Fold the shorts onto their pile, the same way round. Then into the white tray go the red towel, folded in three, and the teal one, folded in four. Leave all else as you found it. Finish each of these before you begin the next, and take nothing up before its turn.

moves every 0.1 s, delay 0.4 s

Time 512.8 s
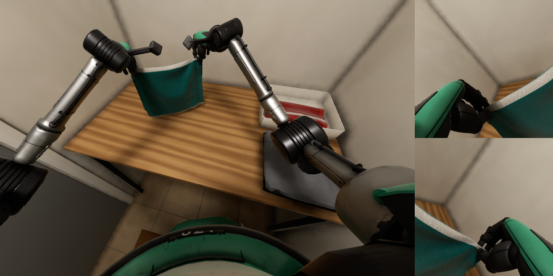C553 R489563402482590540463456582000t517544622i522560625m503559625r488553621l472556609e548568304 L432562376484590541533544417000t518454622i522440627m504444626r487451621l472448609e394566276 E493549

R504518492 L504517489500499500500e502505498
R506516488500499500500 L506517485
R506514486 L507515484500499500500
R506516486499499500500 L507516484
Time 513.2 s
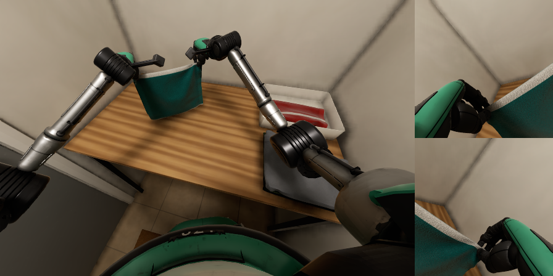C553 R489569404480588542462453580000t517545622i522560625m503559625r488553621l472556609e548570302 L432569376482588543534547418000t518454622i522440627m504444626r487451621l472448609e394569273 E493549

R505515488 L506515485500499500500
R505515488499499500500 L506515485499499500500
R505514488 L506515485
R506514487499499500500 L506514485499499500500
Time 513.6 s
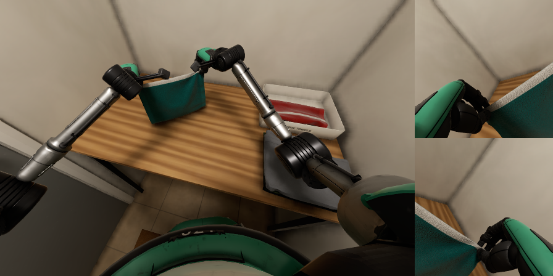C553 R492575398479588543461452579000t517545622i523560625m503559625r488553621l472556609e553577298 L435575370482588543535547419000t518454622i522440627m504444626r487451621l472448609e392572270 E493549

R506514487498499499500 L506514486498499500500
R506515488 L506515487
R505516489 L505517487498500499500
R505518489498500500500 L504518487
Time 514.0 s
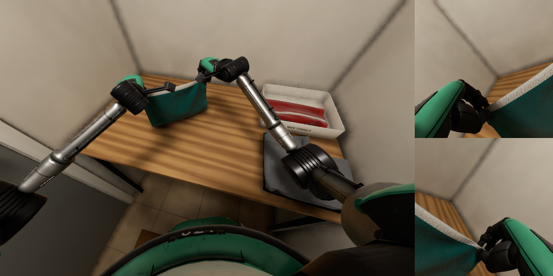C553 R495581392479588542460453579000t517545622i523560625m503559625r488553621l472556609e558581292 L438581363482588543536547419000t518454622i522440627m504444626r487451621l472448609e392575266 E493549

R505518489498500499500 L504518488498500499500e506506500
R505518489498500499500 L505518489498500499500e507506501
R504518489497500499500 L504518489497500499500e508507501
R504518489496500498500 L504518489497500499500e509508500
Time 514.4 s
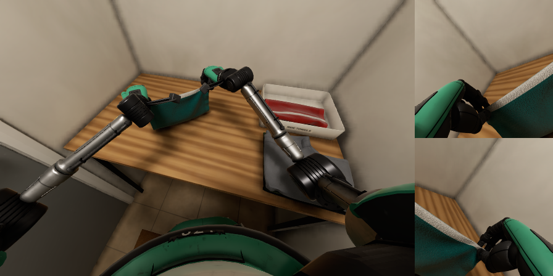C553 R497586386479589540459454579000t518545622i523560625m503558625r488553621l472556609e562585287 L441586356482589541537545418000t518454622i522440627m504444626r487451621l472448609e392577262 E493549

R504518490496500498500 L504519489496500498500e510508500
R504519490496500498500 L504519489496500498500e510508501
R504519490495500498500 L504519489495500498500
R505519490495500497500 L504519490495500498500
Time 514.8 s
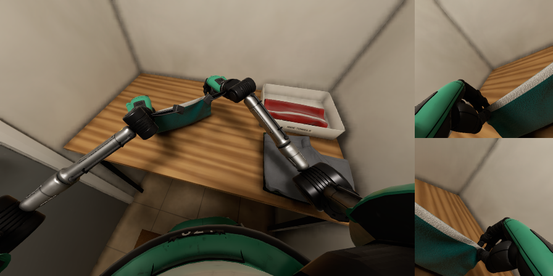C553 R500593380480590538458457580000t518545622i523560625m503558625r488553621l472556609e565588282 L443593350483591538537542417000t518454622i522440627m504444626r487451621l472448609e391579259 E493549

R505518490495500497500 L504518490495500497500
R504518490495500497500 L504519489494500497500
R504518490495500498500i497477490 L504518489494500498500
R504519490494500497500 L504519489494500498500
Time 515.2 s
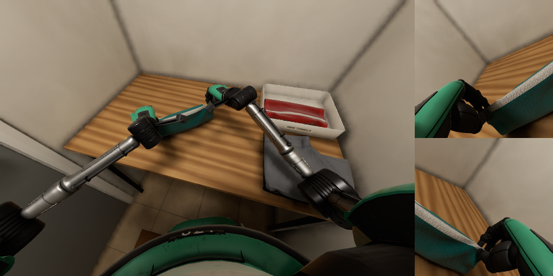C553 R502600375483593532457464583000t518544622i523560625m503558625r488553621l472556609e568589278 L446600345485593533538536415000t518455622i522440627m504444626r487451621l472448609e392581257 E493549

R504518490494500497500m502489495l500499500 L504519490495500497500
R504517489495500498500t501533480 L504518490495500497500
R504518488495500498500i492478491m501490495 L504518489495500498500
R505518488495500497500 L505517488495500498500
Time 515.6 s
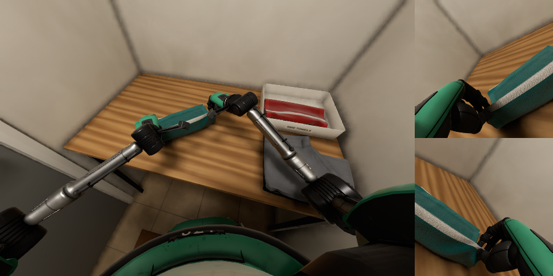C553 R505607369487596526456471585000t518544622i524560625m503558625r488553621l472556609e570590275 L448607340488596525539528412000t518455622i522440627m504444626r487451621l472448609e393583254 E493549

R505517489496500498500i491479491r500499500 L505517487496500498500
R504515489497500498500m501490495l500499500 L504515489497500499500e508505501
R504512491497500499500 L503513490497500499500
R503510493498500499500 L502510493
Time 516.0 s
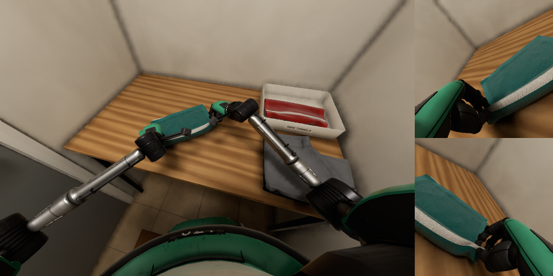C553 R508614364490598518455479587000t520545622i529559625m504557625r488553621l472555609e572591273 L451614334492598518540520411000t518455622i522440627m505444625r487451621l472448609e394584252 E493549

R502508496 L502508495
R500505498499500499500 L501505498
L499503500
hold
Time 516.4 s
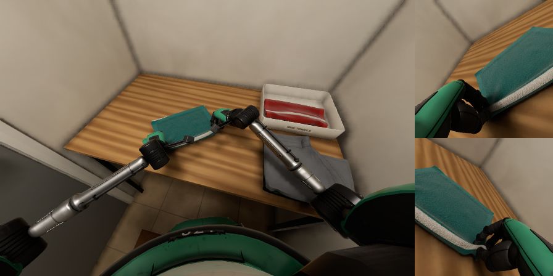C553 R510620358493599513454485588000t519546622i531557625m504557624r488552621l472554609e574592269 L453620329494599514541515410000t518455622i522440627m505445625r487451621l472448609e394585250 E493549

hold
L499502501499500499500
R499502501t502531481
R499503500t500523488i489484493m500492497r500501500l500502500 L499502500t502476487i498522491m500508496r500498500l500498500
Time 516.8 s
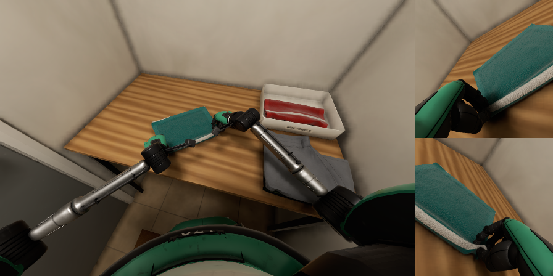C553 R511622357494599512454486588000t519546622i531557625m504557624r488552621l472554609e575592268 L454622327494599513541514410000t518455622i522440627m505445625r487451621l472448609e394586249 E493549

R500503500t497504498i490492497m500498499r500505500l500505500 Lt499494497i499511496m500502498r500494500l500495500
R500502500499500500500t497488503i492501500m500503501r500508500l500506500 L499502499t498510502i500501499m500496500r501492500l500492500
R501502500t500487503i497499499m501502500r500506500l500505500 L499503499499499500500t498509502i500503498m500498500r500493500l500494500
R500502500t501483503i497503499m501506500r500507500l500507500 L499503499t497515502i500498498m500492500r500491500l500493500
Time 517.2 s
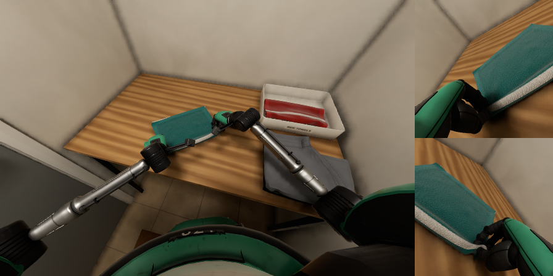C553 R511622357494599512454486588000t519547622i531557625m504557624r488552621l472554609e575592268 L454622327495599512541514410000t518455622i522440627m505445625r487451621l472448609e394586249 E493549

R500502500499500500500t502490501i498500499m500503500r500502500l500503500 L499502499499500499500t498507501i500499499m500497500r500496500l500497500
R500501500t502487500i498505499m500509500r500506500l500507500 L499501499t499507500i500493500m500493500r500493500l500493500
R500500499t501493500i498502500m500506501r500502500l500503500 L499501499499500499500t500501500i500497501m500498501r500497500l500496500
R500498499499501499500t500493500i499507500m501512501r500507500l500507500 L500499499498500500500t501506499i500492500m500493500r500492500l500492500
